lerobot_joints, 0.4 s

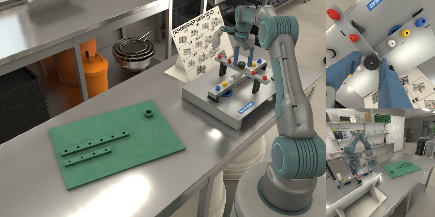R joints 21 51 60 0 69 13, 691 -256 178, 0 0 -100, 55 83 0, 48. Torso joints 278. Base. Camera -402 640 1041, 69 -32 -64, -42 -91 1
{"j1.pos": 21.1, "j2.pos": 51.0, "j3.pos": 60.3, "j4.pos": -0.2, "j5.pos": 68.5, "j6.pos": 12.6, "grip.pos": 54, "t1.pos": 277.6, "forward.pos": 0.0, "left.pos": 0.0, "turn_left.pos": 0.0}

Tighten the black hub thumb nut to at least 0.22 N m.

{"j1.pos": 21.6, "j2.pos": 47.9, "j3.pos": 66.3, "j4.pos": 0.0, "j5.pos": 65.6, "j6.pos": -42.7, "grip.pos": 54, "t1.pos": 277.6, "forward.pos": 0.0, "left.pos": 0.1, "turn_left.pos": 0.0}
